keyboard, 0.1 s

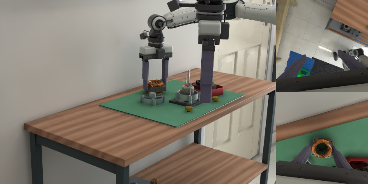R 78 506 1816, 0 100 0, 88 0 47, 75. L 166 299 1054, 0 100 0, 13 0 99, 128. Base. Camera 1343, 0 28 96, 100 -2 0

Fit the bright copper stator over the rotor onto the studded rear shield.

R> r7 x10
